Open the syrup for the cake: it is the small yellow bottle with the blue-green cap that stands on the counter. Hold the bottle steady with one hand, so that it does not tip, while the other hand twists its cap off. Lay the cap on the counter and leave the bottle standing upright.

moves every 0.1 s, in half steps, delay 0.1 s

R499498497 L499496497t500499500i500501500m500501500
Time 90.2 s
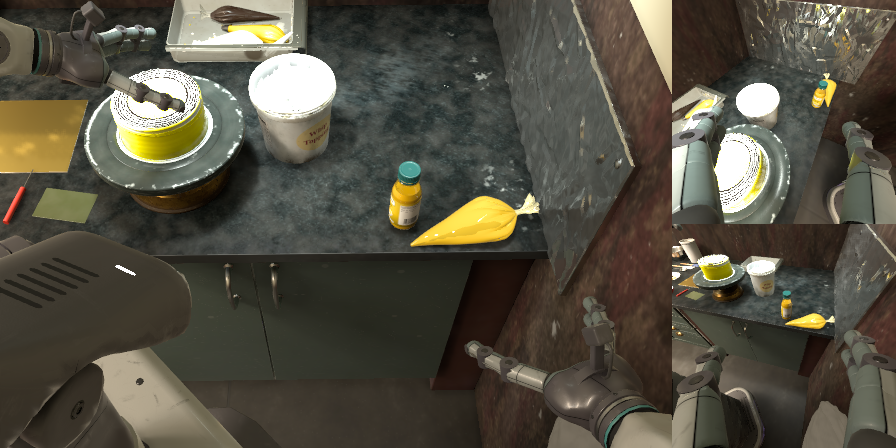C555 R558678332476552582595496530126t500425646i512574647m488574647e568704209 L434669434575553540544505410126t500575645i512426647m488426647e364708354

R490496497501498498500 L505500498500502500500
R476496498503498495500 L519506499497508501500
R447496501507496488500t500502501i500499501m500499501 L542516502495518502500t500499500i500501500m500501500
R415498507512492482500t500508503i500494502m500494502 L566526504491528504500t500493503i500505502m500505502
R400504522518494483500t500503500i500497500m500497500 L584534504492534507500t500497500i500503500m500503500
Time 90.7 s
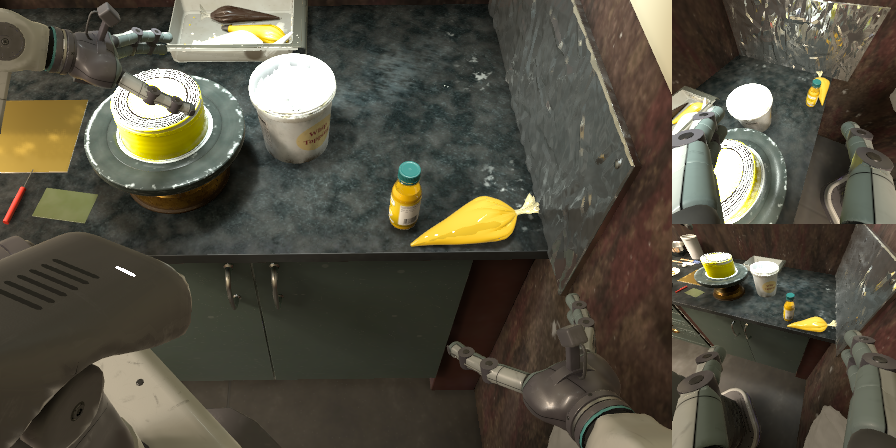C555 R551678332478551583594489532126t500426646i512574647m488574647e568704209 L441672434578555531535503407126t500574646i512428647m488428647e364707357

R403512541524498493500t500507502i500494502m500494502e460546524 L588536504492536507500t500497501i500502501m500502501
R423524559526504507500t500498498i500501498m500501498e442562532 L589536502495534509500t500493502i500506502m500506502
R451534571524506519500t500500499i500501499m500501499e432564534 L588534501499532511500t500500499i500501499m500501499
R470546582519508528500t500505501i500496501m500496501 L590534498502530513500t500499499i500506499m500506499
R482552585517510532500t500500499i500499499m500499499 L590530498507530513500t500500498i500501498m500501498
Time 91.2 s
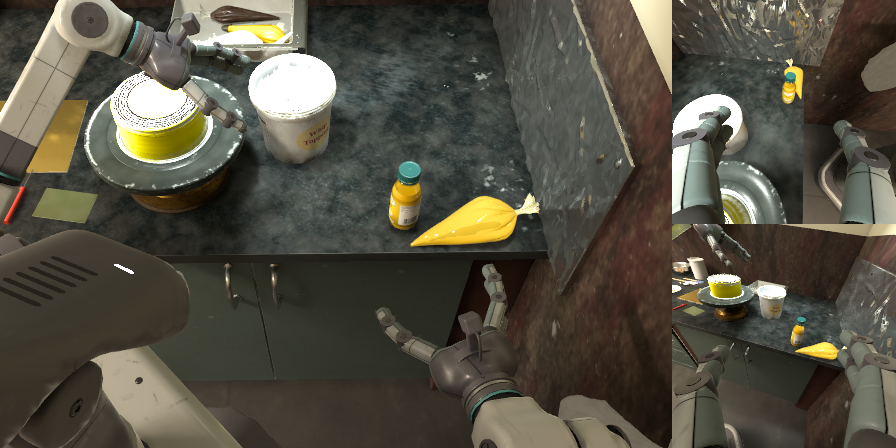C555 R531683347478533592595486528122t500430646i512569647m488569647e557716215 L464682435578563504505500400117t500567647i512434648m488434648e367698372

R486556586513510527500t500503499i500497499m500497499 L588528497510526515500t500493499i500502499m500502499e533464561
R489560585508510523500 L580526495513524514500t500497499i500503499m500503499
R492562584507510517500t500503499i500497499m500497499 L579524492517522516500t500493500i500504500m500504500
R493564580505510512500t500503500i500496500m500496500e454522552 L577522491520522518500t500498500i500505500m500505500
R498566580502510508500t500503500i500495500m500495500e458516557 L581524489524522522500t500493500i500505500m500505500
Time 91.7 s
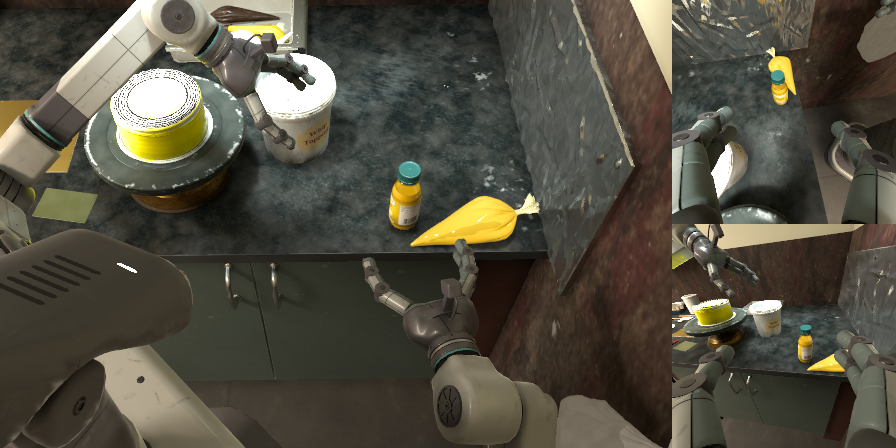C555 R528699371481520596598505518113t500435646i512564647m488564647e541726228 L486691435568573494481509402106t500561646i512439647m488439647e375688388

R500568581500510504500t500503500i500496500m500496500 L586528487529524527500t500498500i500505500m500505500
R503566579497510501500i500496500m500496500 L589530486530522529500t500494500i500505500m500505500e599498539
R509570577497510496500t500502500i500497500m500497500 L589530486531522530500t500494500i500505500m500505500e606500534
R511570574496510495500t500502500i500497500m500497500 L587530485532522533500t500492499i500505500m500505500e608496528
R512572570495510493500t500503500i500497500m500497500 L586532487532520533500i500505500m500505500
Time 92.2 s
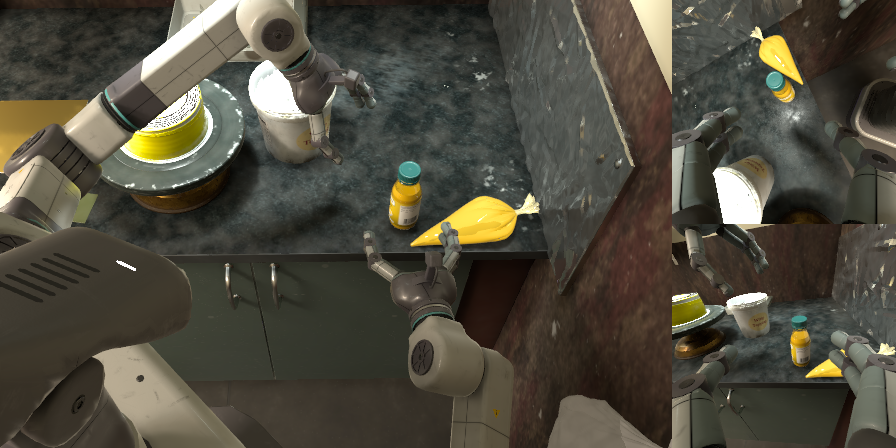C555 R529718393489520597599506510103t500439646i512559646m488559646e533729243 L508700433546589503457525413091t500554646i512446647m488446647e398685399

R513566566495510493500t500503500i500497500m500497500 L582528487530518532500t500495500i500505500m500505500
R515562558495508493500 L575526488528516528500t500501500i500505500m500505500
R511546542494506494500t500507501i500493501m500493501 L558518490523512521500t500500501i500505500m500505500
R509530525496506495500t500501500i500499500m500499500 L539510491516508513500t500499500
R503514511t500503500i500496500m500496500 L517502493508504506500t500497500
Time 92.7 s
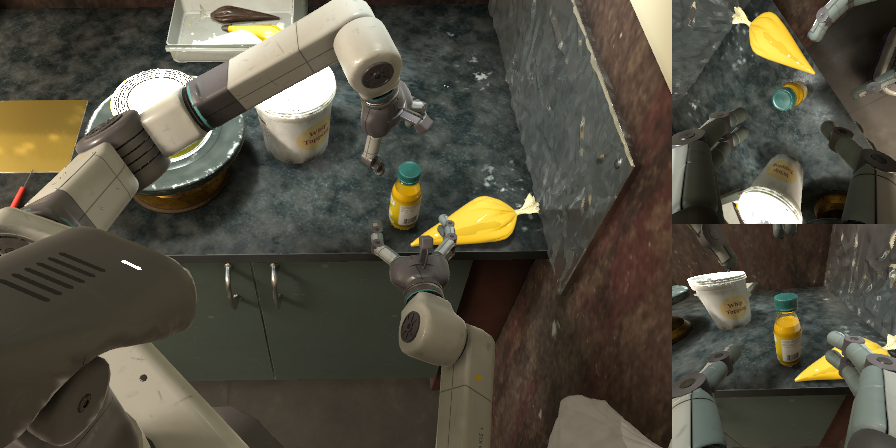C555 R532734408497526597600501503092t500445646i512554647m488554647e532727257 L526708431524595520438531428080t500550646i512453646m488453646e423682403

Rt500499499i500502500m500502500 L506500494t500499500i500502500m500502500
Lt500493500i500507500m500507500
Lt500499500i500502500m500502500
Lt500494500i500504500m500504500
Lt500502500i500497500m500497500
R502496496
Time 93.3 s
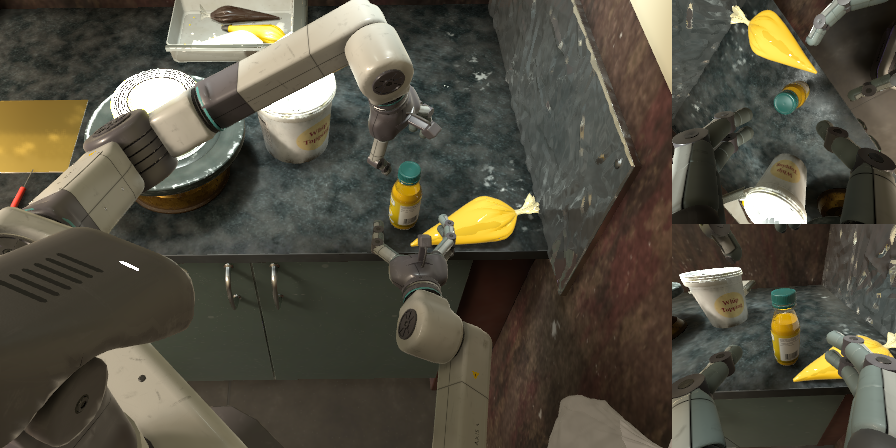C555 R532736410498526597600500502093t500444645i512555647m488555647e531727259 L528708431522595521437531429069t500544646i512458646m488458646e426681403

R503494495 L500494496
hold
R500494496 L500494496
hold
R499496497
R500498500t500502500i500498500m500498500
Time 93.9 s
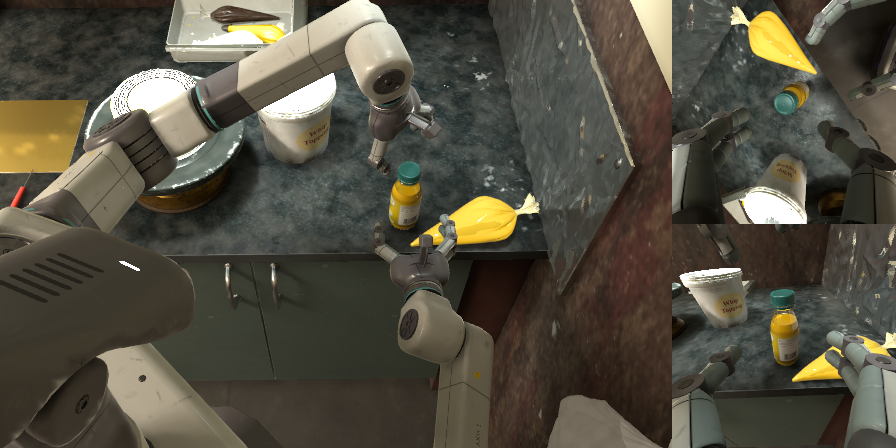C555 R533735409498526597600500502094t500444645i512555647m488555647e531727258 L528708431522595521437531429075t500547646i512455646m488455646e426681403

R500508509t500505500
R499518522t500503500i500499500m500499500
R496528541t500504500i500496500m500496500
R495534556
R496534563i500496500m500496500
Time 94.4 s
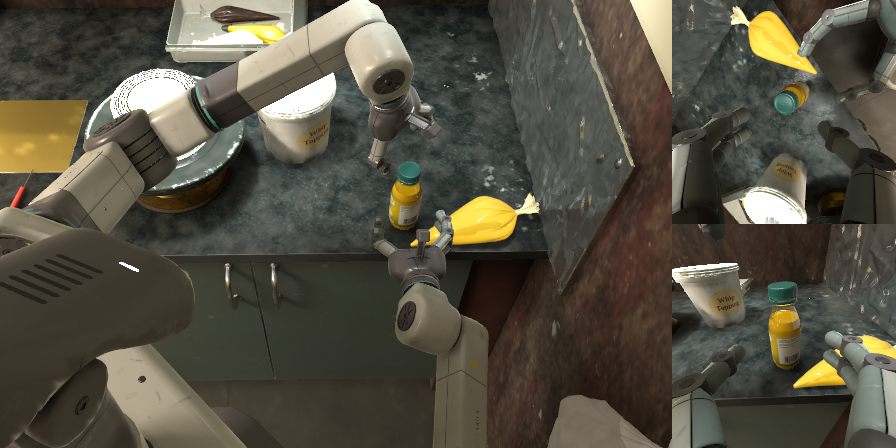C555 R533739415498526597600500502088t500448645i512553647m488553647e533725263 L528708431522595521437531429075t500547646i512455646m488455646e426681403

R497530564t500504500i500496500m500496500
R498522558t500508500i500496500m500496500
R501514546i500496500m500496500
R504508527t500501500i500496500m500496500
R502502513t500499500i500495500m500495500
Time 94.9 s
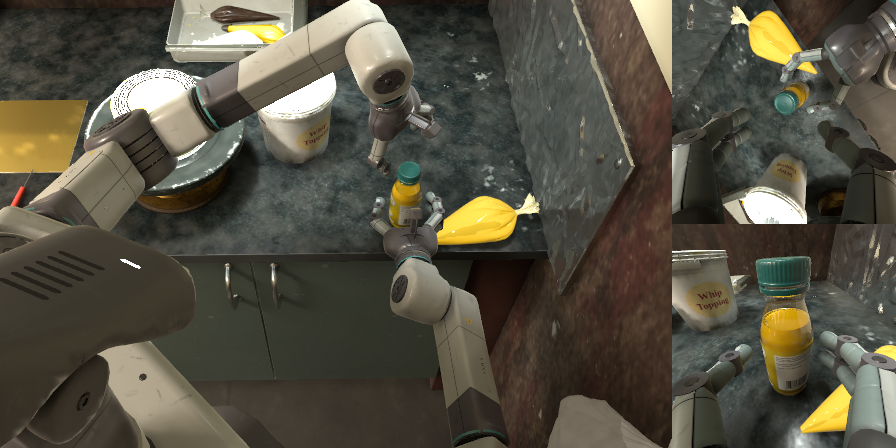C555 R532747432499525597600500501073t500456645i512546647m488546647e543710283 L528708431522595521437531429075t500547646i512455646m488455646e426681403

R500498504t500499500i500495500m500495500
Rt500502500
Ri500499500m500499500
Rt500509499i500494499m500494499
Rt500502500i500499500m500499500
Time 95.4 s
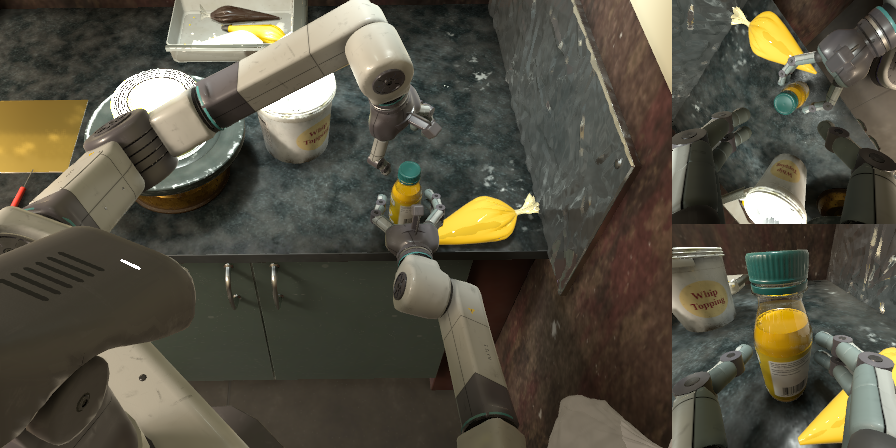C555 R533748433499526597600500501068t500456645i512542647m488542647e546705287 L528708431522595521437531429075t500547646i512455646m488455646e426681403

hold
R496494495
R494492494
Ri500501500m500501500
hold
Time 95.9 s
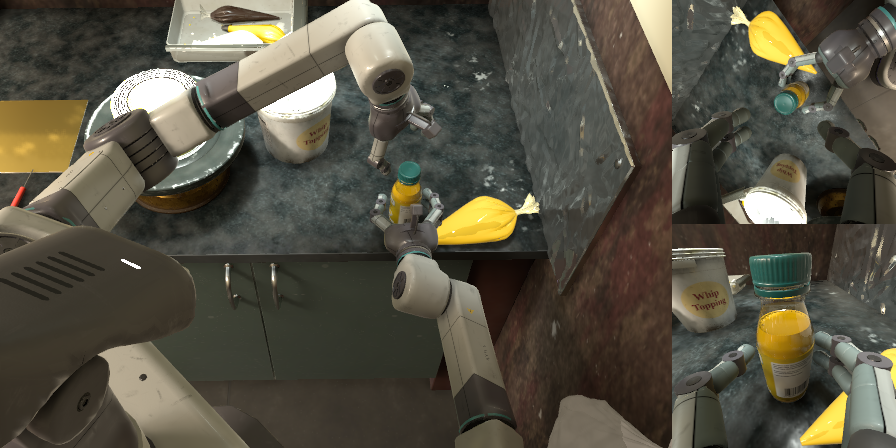C555 R532748433498526597600500502065t500458645i512540647m488540647e545705287 L528708431522595521437531429075t500547646i512455646m488455646e426681403

hold
R499496493t500501500i500499500m500499500 L504504500496502503500t500499500i500501500m500501500
Rt500506500i500495500m500495500 L510512503494502508500t500494500i500505500m500505500
Rt500505500 L513522505489500512500t500496500i500504500m500504500
R498494495t500509500i500490500m500490500 L516530508487500516500t500494500i500505500m500505500
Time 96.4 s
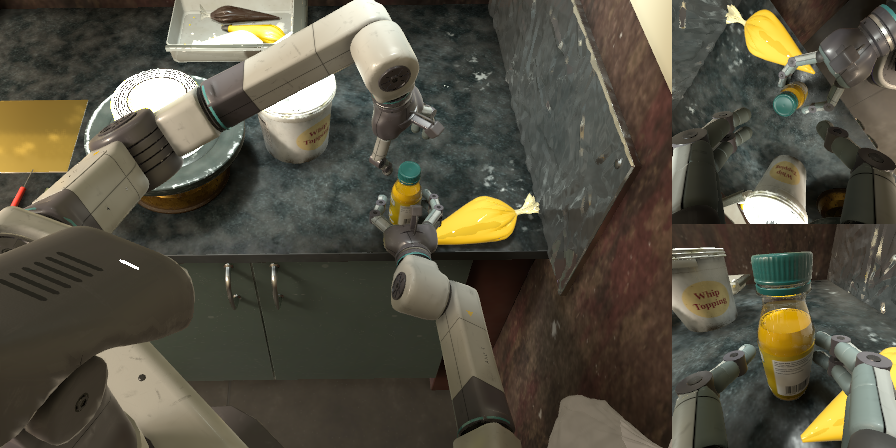C555 R532748433498526597600500502061t500461645i512538647m488539647e545706286 L529710432519596518435526428070t500544646i512457646m488457646e428681403

Rt500512500i500488500m500488500 L516536508485500515500t500499500i500502500m500502500
Rt500503500i500499500m500498500 L512536507485500515500t500497500i500503500m500503500e545482497
Rt500509497i500494498m500494498 L507538504487500516500t500489498i500509499m500509499
Rt500519494i500487496m500487496 L506536506487500516500t500495500i500505500m500505500
Rt500524492i500482495m500481495 L504532500489500512500t500499500i500501500m500501500
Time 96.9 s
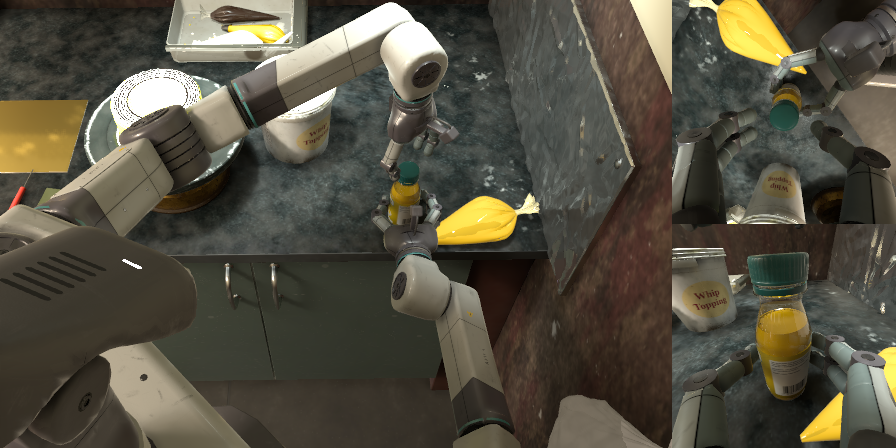C555 R532748433498526597600500502049t500467645i512533647m488534647e545707286 L532720434505600505433507426055t500536645i512464646m488464646e439678402

Rt500522493m500482496 L504526497494500508500t500495500i500504500m500504500
Rt500524493i500480496m500480496 L502516496498500504500t500499500i500502500m500502500
Rm500480496 L499506497t500496500i500503500m500503500
Ri500481496 Lt500501500i500500501m500500501
Rm500481495 L499498497
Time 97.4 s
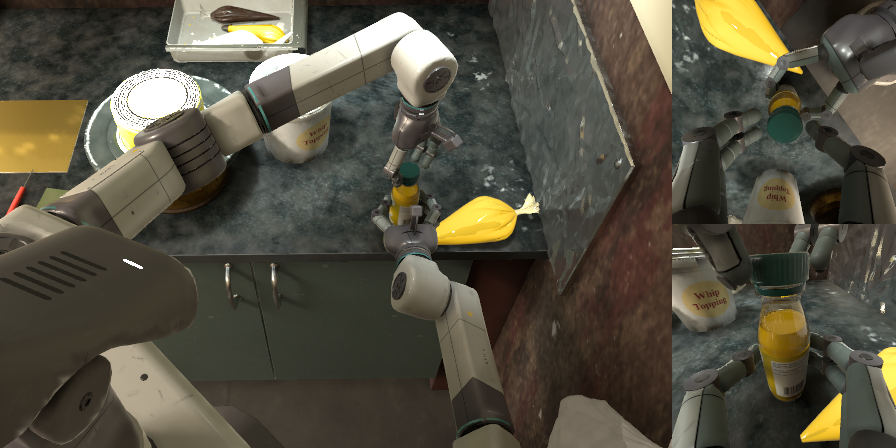C555 R532748433498526597600500502043t500470644i512530646m488531646e544707286 L532726434500600500433500426049t500533645i512467646m488467646e445677400

L499498497
hold
Li500501499m500501499
L497496496t500496500i500504499m500504499
L495496497t500498500i500503499m500503499
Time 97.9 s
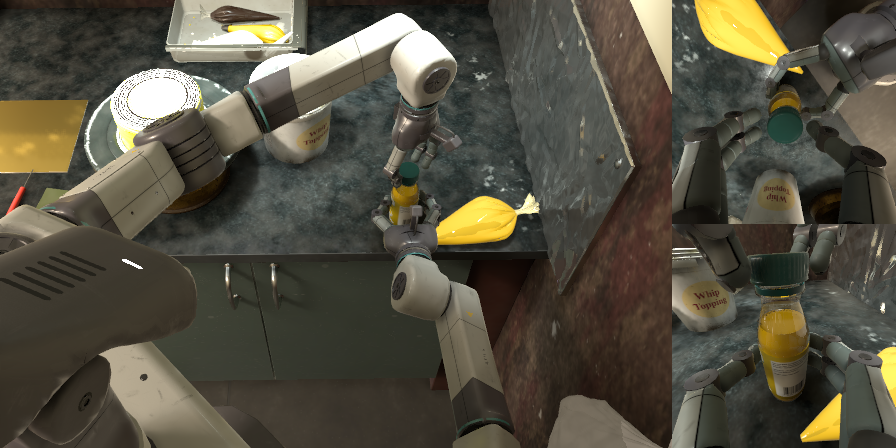C555 R532748433498526597600500502043t500470645i512530646m488530646e545707286 L532726434500600500433500426049t500534645i512467647m488467647e445678400

Lt500493500i500507500m500507500
Lt500489500i500511500m500511500
Lt500489500i500511500m500511500
Lt500494498i500504499m500504499
L500498496t500485494i500510496m500508497
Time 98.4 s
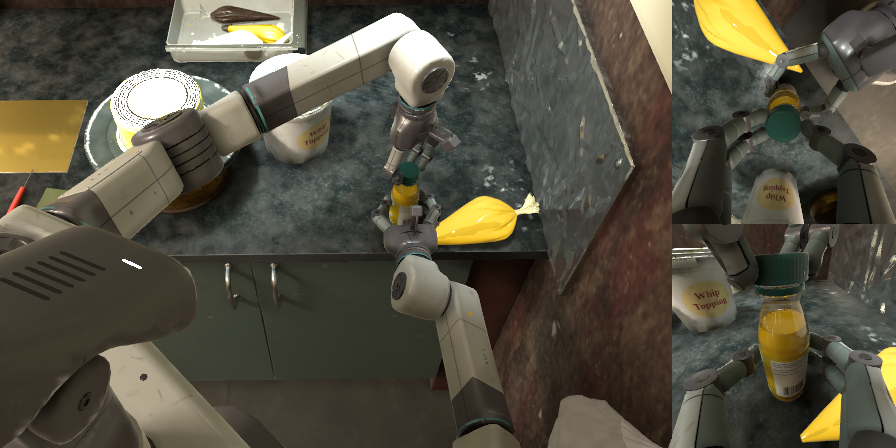C555 R532748433498526597600500502043t500470645i512530646m488530646e545707286 L532726434500600500433500426033t500526646i512475647m488477647e444678400

Lt500480491i500514494m500512495
Lt500485495i500512497m500509497
Lt500484495i500514497m500512497
hold
Li500515496
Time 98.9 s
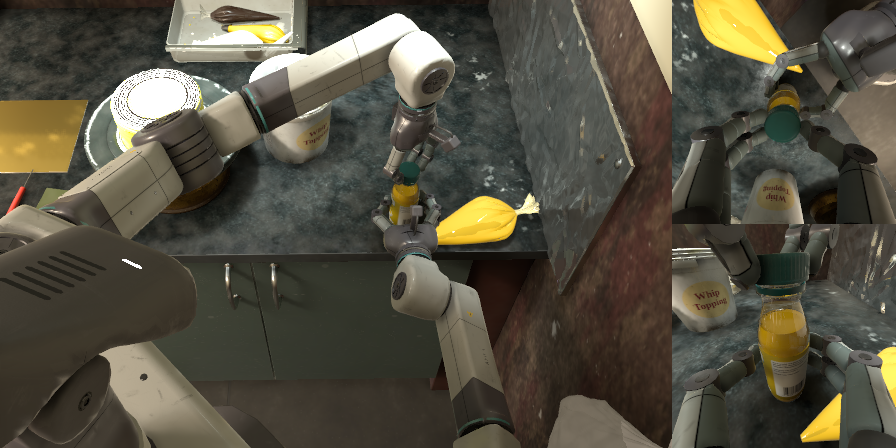C555 R532748433498526597600500502043t500470645i512530646m488530646e545707286 L532726434500600500433500426032t500524645i512475646m488476646e444678400

hold
hold
R497498496 L500496496500492500500
R497500496 L500496496500482500500
L500496496500464500500t500482494m500513497
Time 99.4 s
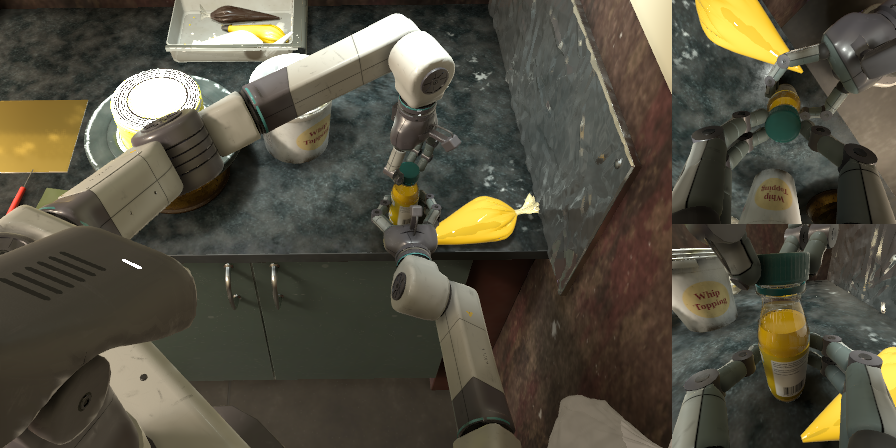C555 R532748433498526597600501502043t500470645i512530646m488530646e545706286 L532726434500600500436500423032t500525645i512476646m488477646e444678400

R500500496 L500496496500446500500t500479493i500516495m500515496
L500496496500424500500t500477491i500518494m500517494
L500496496500408500500t500476490i500520493m500517494
Ri500479494m500479494 L500496496500394500500e510514490
L500494496500396500500m500515495
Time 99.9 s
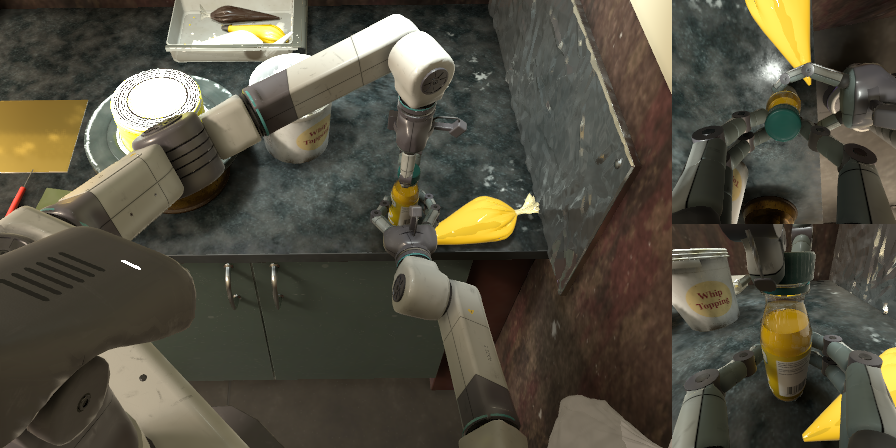C555 R531748433497526597600501503043t500472644i512531647m488532647e547705287 L532726434500600500490500400030t500524645i512475646m488478646e444679400

L501494494500430500500
Lt500482494i500517495m500510497
L500496496500494500500t500484494i500515495m500509497
hold
L500496496500494500500
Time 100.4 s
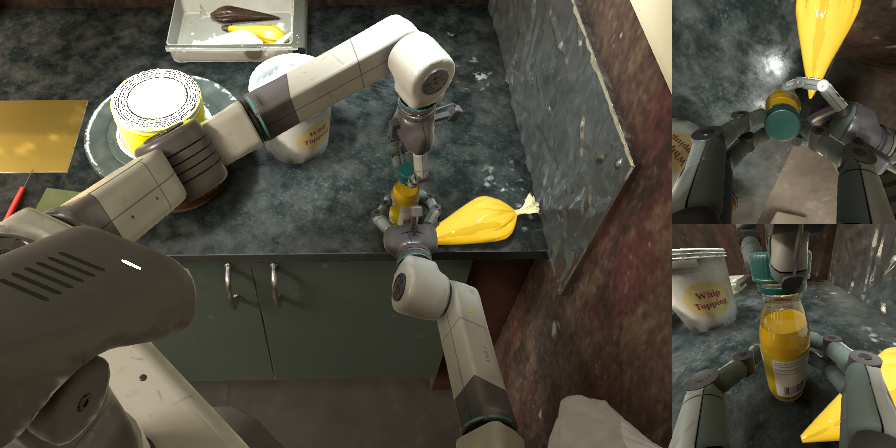C555 R532748433498525597600500502043t500471644i512530646m488531646e546706287 L532726434500600500531500405031t500524645i512475646m488478646e445681399

L502494496500468500500
L502494496500438500500
L502494496500414500500e508496498
L502494496500404500500t500484495i500516496
L502494496500396500500
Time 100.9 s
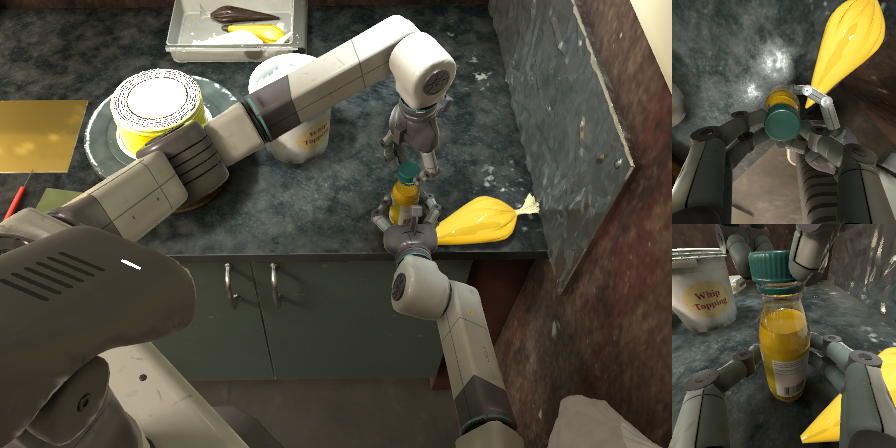C555 R532748433498525597600500502043t500471644i512530646m488531646e545705287 L532726433500600500571500429031t500524645i512475646m488478646e445682398

L503494495500392500500e509496500
R498498495 L502494496500394500500
R498496495 L503494499500394500500
L503494499500396500500e507492499
L501496498500396500500
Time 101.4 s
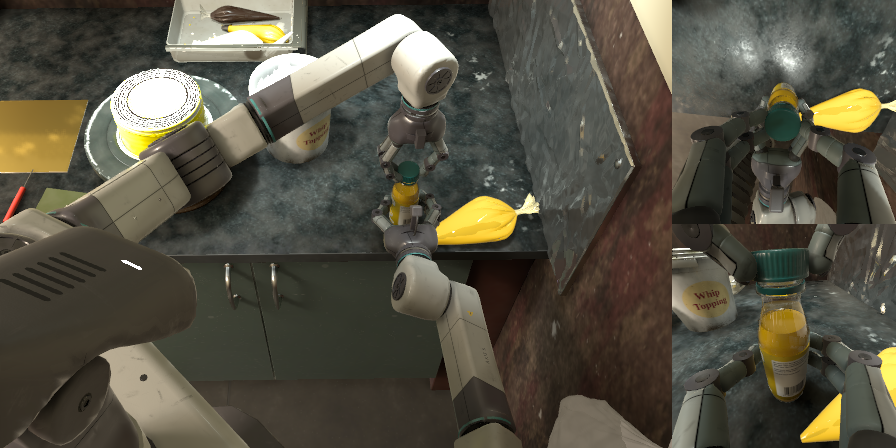C555 R532748433498526597600500502043t500471644i512530646m488531646e545706286 L533726434500600500599500516031t500524645i512475646m488478646e446682398

L500494500501394498500
L501496498500396500500e507494499
L501494498500392500500
L500494500502394501500
L500496500502396501500e505496498
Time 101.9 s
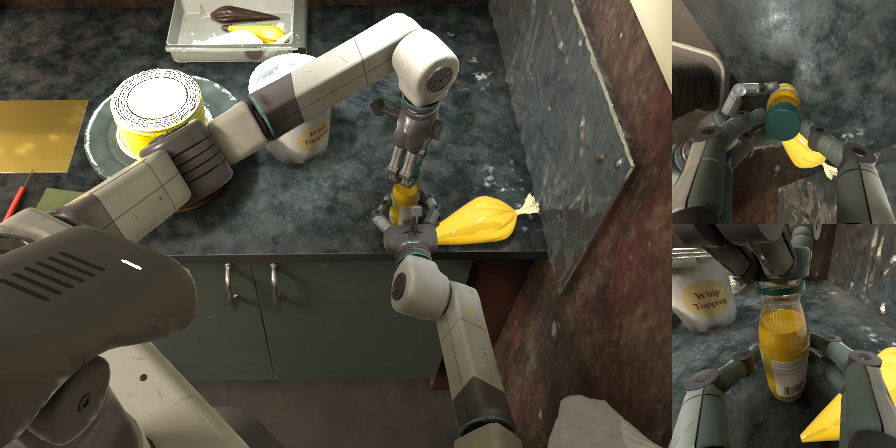C555 R532748433498526597600500502043t500471644i512530646m488531646e545706286 L533726434500600500545500589031t500524645i512475646m488478646e447681398

L498494499500392500500
L497494501500392500500
L498494499500396500500e502494501
L496494498502396501500
L496494498502394501500
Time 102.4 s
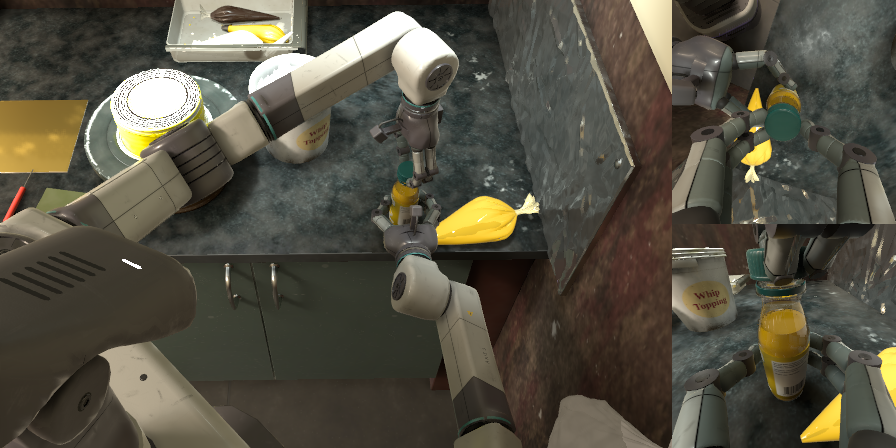C555 R532748433498526597600500502043t500470645i512530646m488530646e545706286 L533726435500600499453500588031t500524645i512475646m488478646e447681398

L497494496500394500500e503498499
L497494496500394500500
L496496498502404501500i500516495
L498498495502418501500t500481493i500518494m500511497
L498492495500436500500t500479492i500520494m500513496
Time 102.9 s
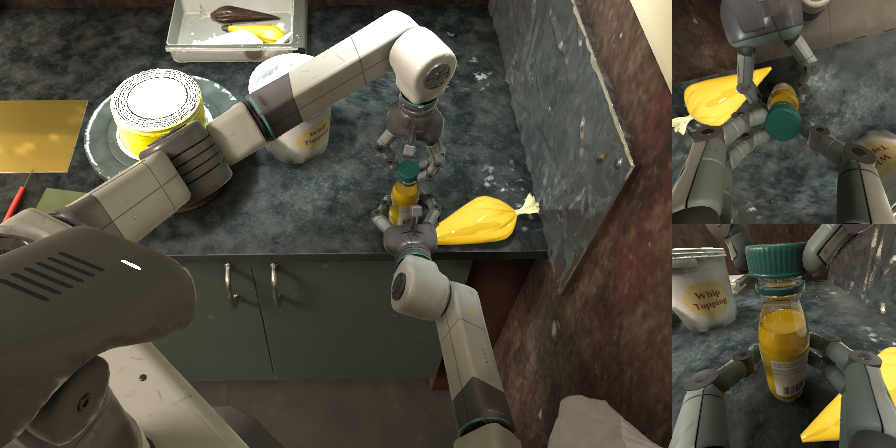C555 R532748433498526597600500502043t500470645i512529646m488530646e545706286 L532725435500600500402500518031t500524645i512475646m488478646e446681398

L500486496500454500500t500476490i500522492m500515495
L499480497500476500500t500479492i500520493m500512496
L499474497t500484495i500516495m500509498
L499474497
L499480497
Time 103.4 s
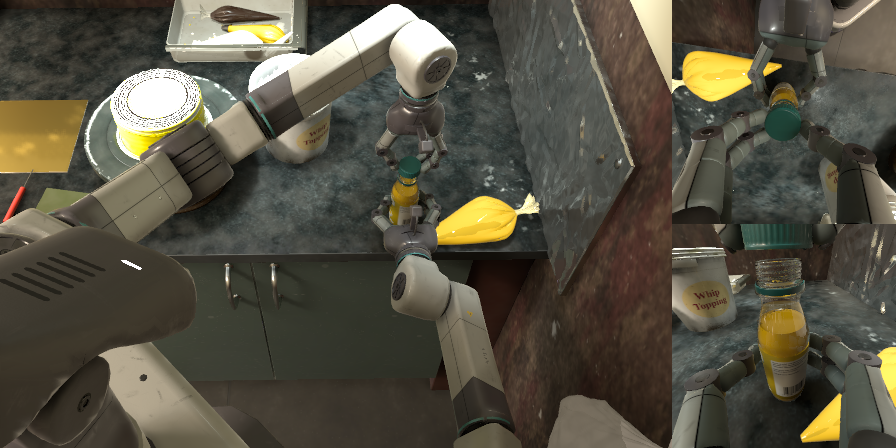C555 R532748433498526597600500502043t500470645i512529646m488530646e545706286 L532721435500600499400500490031t500524645i512475646m488478646e447681398

L499488497
Ri500482495m500482495
hold
hold
L485494503
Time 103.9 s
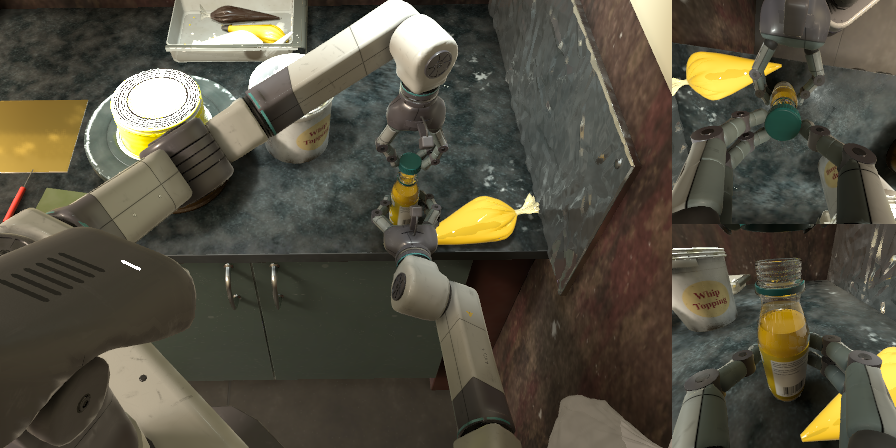C555 R532748433498526597600500502043t500470645i512529646m488530646e545706286 L532720435500600499400500490031t500524645i512475646m488478646e447681398

L465492511
L438492523
L421496533
R497496496 L413510535
L417528533
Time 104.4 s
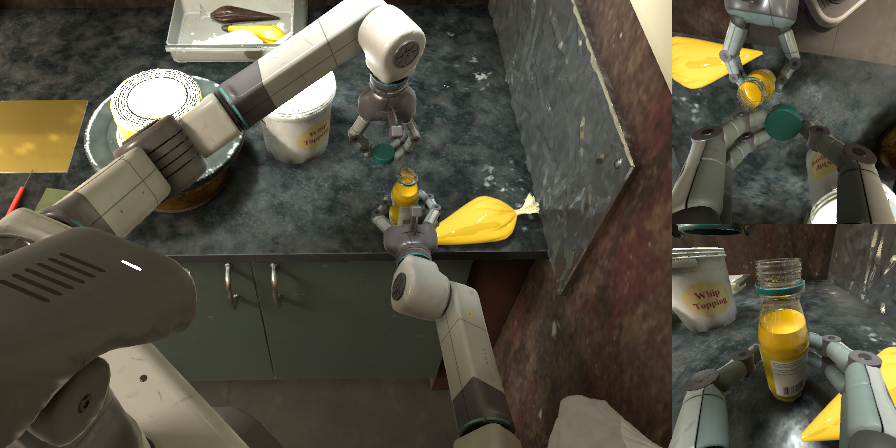C555 R532748433498526597600500502043t500470645i512529646m488530646e545706286 L518719441500600500400500490031t500524645i512475646m488478646e437682401

L431554527
L447572519
L467586512
L478590507
L487594502
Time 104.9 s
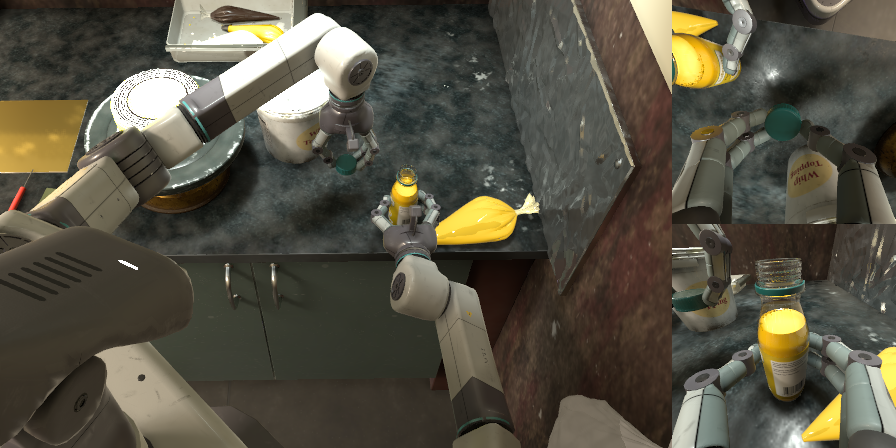C555 R532748433498526597600500502043t500470645i512529646m488530646e545706286 L504737447500600499400500490031t500524645i512475646m488478646e423688400

L493590501
L499574497
L499560497
L499540497
L499522497
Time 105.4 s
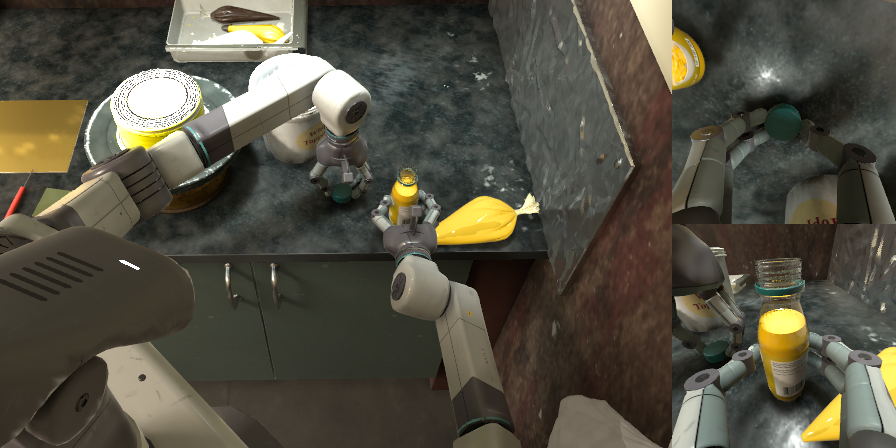C555 R532748433498526597600500502043t500470645i512529646m488530646e545706286 L502758447500600499400500490031t500524645i512475646m488478646e423693397

L500512496
L499506497
L499502497
Lt500481493i500518494m500510497
Lt500479492i500520494m500512496
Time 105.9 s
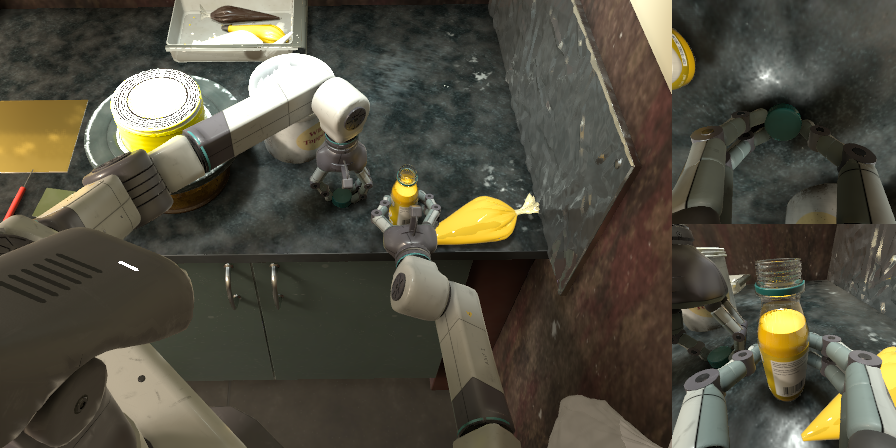C555 R532748433498526597600500502043t500470645i512529646m488530646e545706286 L502760447500600499400500490031t500524645i512475646m488479646e423694396

Lt500476490i500522492m500514495
Rt500518495i500486496m500486497 Lt500482494i500516495m500511497
Rt500506499i500495499m500495499 Lt500494498i500506499m500504499
Rt500499500i500501500m500501500 Lt500501500i500499500m500499500
Rt500499500i500501500m500501500 Lt500502500m500498500
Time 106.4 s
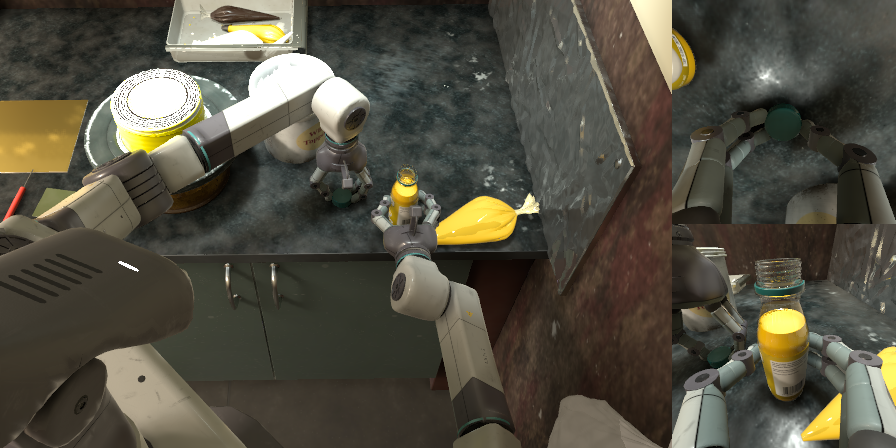C555 R532748433498526597600500502045t500469645i512530646m488531646e545706286 L502760447500600499400500490031t500525645i512475646m488479646e423694396

Rt500499500i500501500m500502500 Lt500501500i500497500m500497500
Rt500499500i500502500m500502500 Lt500502500i500497500m500497500
Rt500496500i500505500m500505500 Lt500506500i500493500m500492500
Rt500492500i500509500m500508500 Lt500510501i500489501m500487501
Rt500492500 L499500497t500511501i500489501m500486501
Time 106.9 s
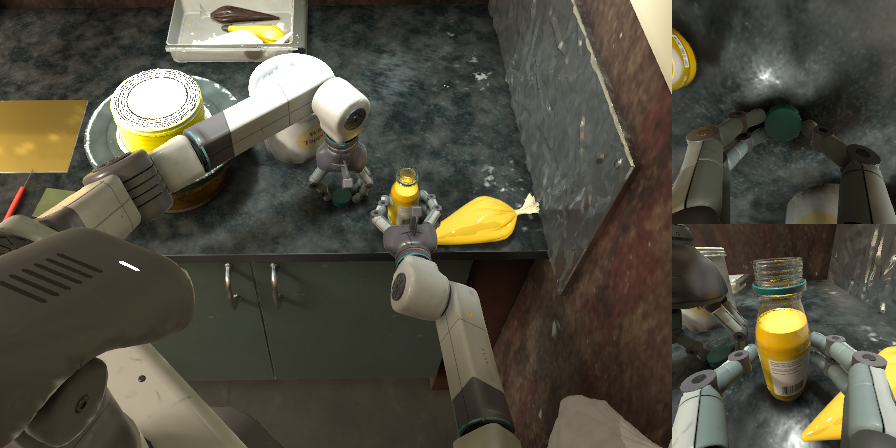C555 R532748433498526597600500502054t500464645i512535646m488535646e545706286 L502760447500600499400500490039t500528645i512471646m488474646e423694396

Rt500495500i500504500m500503500 Lt500510501i500489501m500487501
Rt500499500 Lt500507500m500490501
Li500493501
Lt500498499i500500501m500499500
Lt500489499i500508500m500507500
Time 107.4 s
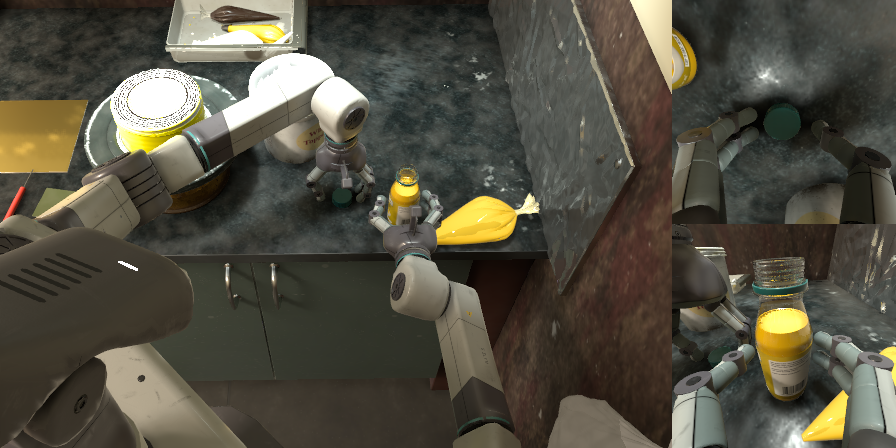C555 R532748433498526597600500502065t500459645i512540646m488540646e545706286 L502760447500600500400500490060t500540645i512462646m488463646e423694396

Lt500480496i500515498m500514498
Lt500476494i500519496m500519496
R498494495t500497500i500503500m500503500 L497498496t500483495i500516497m500514497
R496492486t500494500i500506500m500506500 L497486496t500496499i500506499m500503499
R495490475t500498500i500502500m500503500 L496470495503500499500t500503502i500502501m500498502
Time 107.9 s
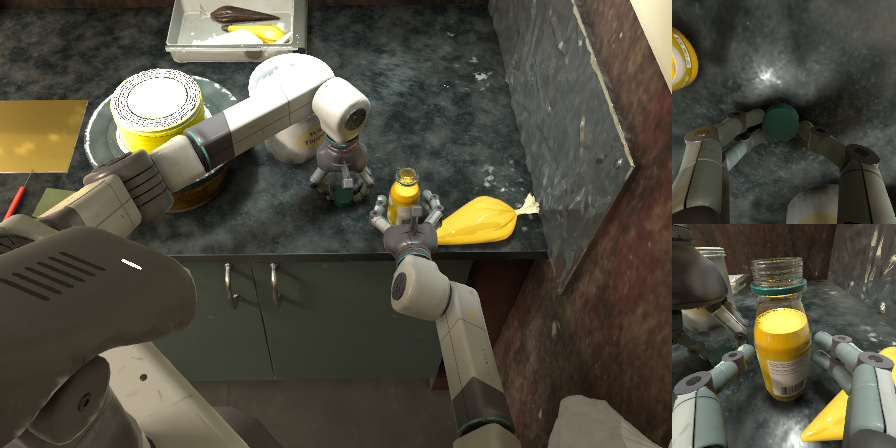C555 R532748433498526597600500502067t500458645i512541646m488541646e545707286 L503760447500600499400500490032t500523642i512472645m488476644e423695396

R495484459t500494500i500506500m500506500 L494444490510500494500t500514503i500492501m500488502
R499476443t500499500i500501500m500501500 L491424484517500489500t500512503i500496501m500492502e447500501
R500468428t500494500i500506500m500506500 L485414476522500484500t500511502i500493501m500492501
R501460417t500497500i500501500m500501500 L480414469525498484500t500502500i500499500m500499500
R504458416t500494500i500506500m500506500 L478418465525500484500t500505500i500494500m500494500
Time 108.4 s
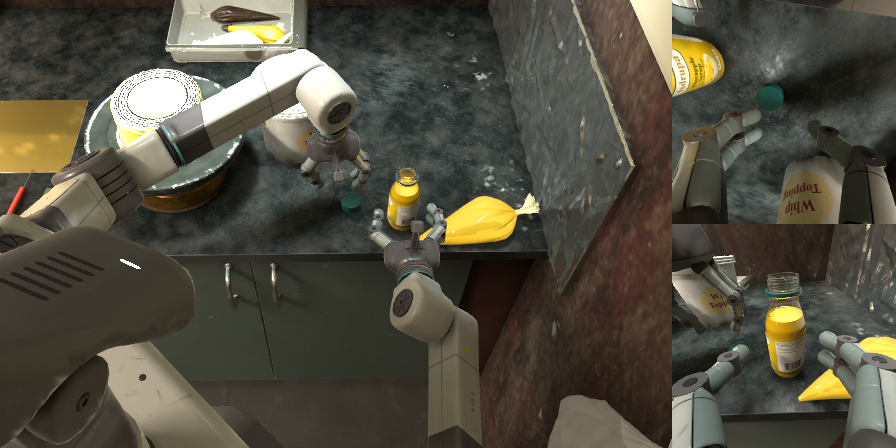C555 R531743420498526597600500502079t500451645i512547647m488547647e534721271 L500744444509599513401510491053t500536646i512466647m488467647e412694397

R505460428i500501500m500501500e473528436 L480430465522500484500t500500499i500499500m500498500
R503466447t500495500i500506500m500506500e481518456 L484448471516500488500t500506500i500494500m500493500
R501476464t500493500i500508500m500508500e487510473 L488466480511500492500t500510500i500490500m500490500
R500486484 L494482490t500514500i500486500m500486500
R499494493
